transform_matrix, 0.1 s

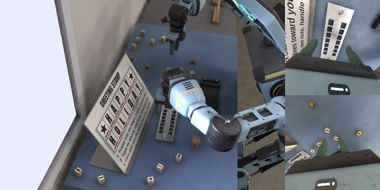R 516 -180 138, 0 0 -100, -49 -87 0, 35. L 523 183 57, 0 -1 -100, -99 10 0, 92. Base. Camera 563 1089 1033, 6 -72 -69, -99 -10 2
right matrix: 0.874 -0.486 -0.002 0.516 -0.486 -0.874 0.001 -0.180 -0.002 0.000 -1.000 0.138; gripper: 0.035
left matrix: -0.102 -0.995 -0.004 0.523 -0.995 0.102 -0.005 0.183 0.006 0.004 -1.000 0.057; gripper: 0.092
base: 0.000 0.000 0.000

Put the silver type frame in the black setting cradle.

right matrix: 0.623 -0.782 -0.002 0.528 -0.782 -0.623 0.002 -0.167 -0.003 0.000 -1.000 0.120
left matrix: -0.099 -0.995 -0.003 0.523 -0.995 0.099 -0.004 0.183 0.004 0.003 -1.000 0.056
